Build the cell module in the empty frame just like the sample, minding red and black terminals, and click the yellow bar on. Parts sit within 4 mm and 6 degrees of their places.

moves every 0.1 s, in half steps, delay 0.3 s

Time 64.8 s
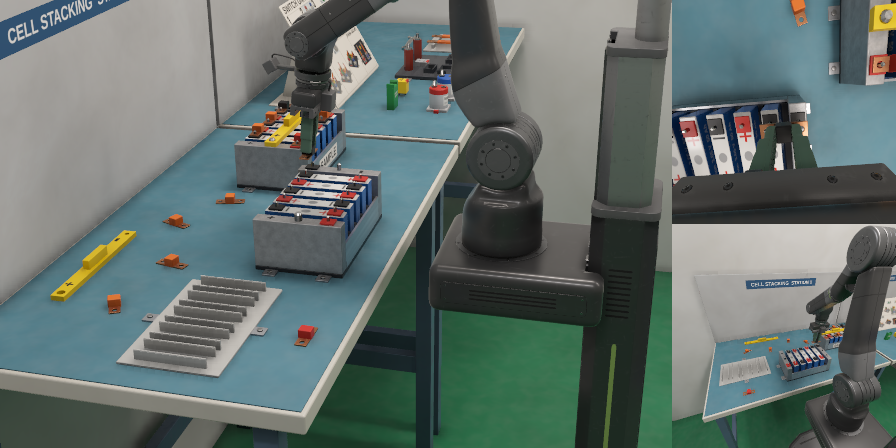C524 R484672738490599503529500596018e548552699

hold
hold
R501500502
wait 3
R502512499
R500524500
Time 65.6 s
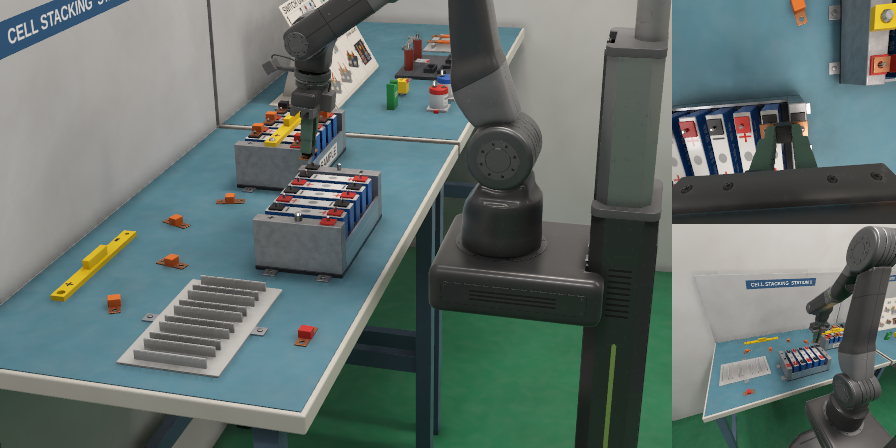C524 R484673738490599503529500596018e548552699

R500528500
R502526499
R502522499
R502516499
R502508499
hold
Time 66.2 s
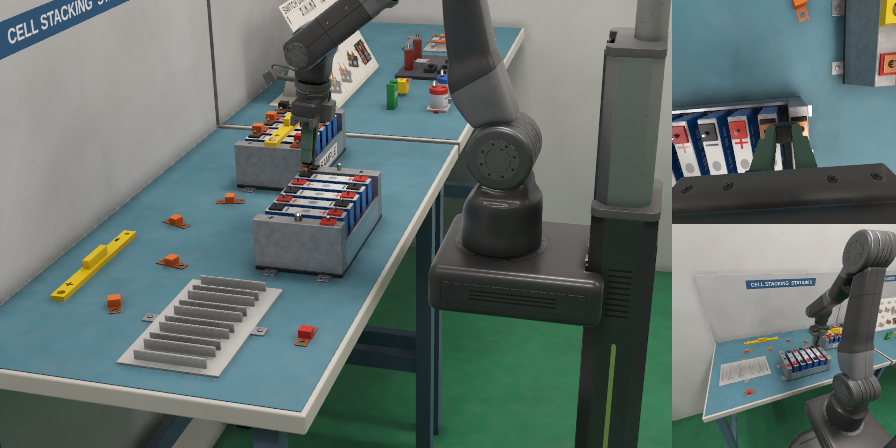C524 R484679738490599503529500596018e543554701

R502502499498502501500
hold
hold
R502504499500500500512
hold
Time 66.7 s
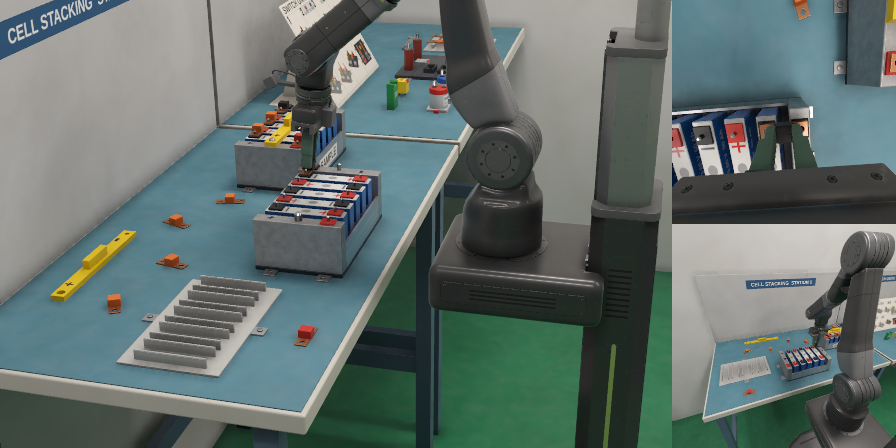C524 R484680738490599503529500596018e542554701

hold
hold
R503500507
R503488507
R501476508
R490468507502498499500
